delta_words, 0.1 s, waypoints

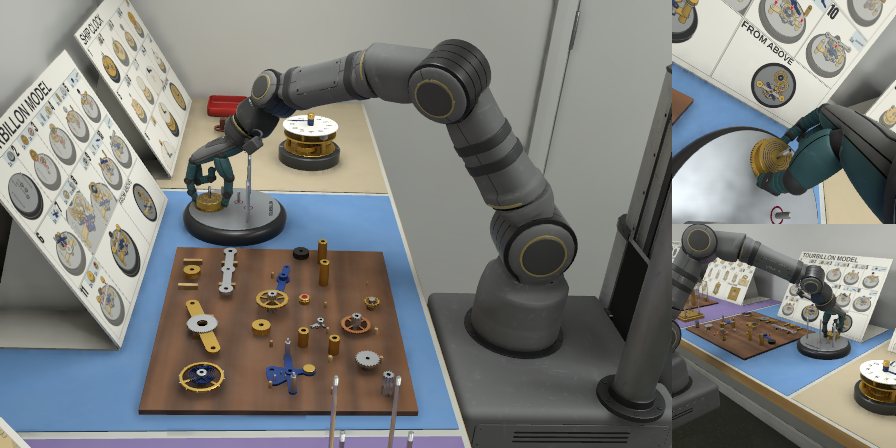R -177 582 1148, -2 100 -9, -97 1 24, 26, tips 13 11 104, 12 62 105, 5 38 53. Base. Camera 1477, 3 47 88, 100 -6 0

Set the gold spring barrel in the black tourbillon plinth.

R down 1 open 6t500495500i500505500m500500500 B499500500
